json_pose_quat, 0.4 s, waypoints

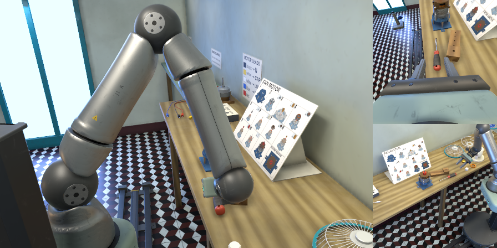R 277 -288 119, 77 27 -57, 34 -94 0, 48. Base. Camera -439 -409 610, 89 25 -38, 25 -97 -7
{"arm": {"position": [0.277, -0.288, 0.119], "rotation": [0.078, -0.874, -0.151, -0.455], "gripper": 0.048}, "base": [0.000, 0.000, 0.000]}

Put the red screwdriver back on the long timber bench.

{"done": true}
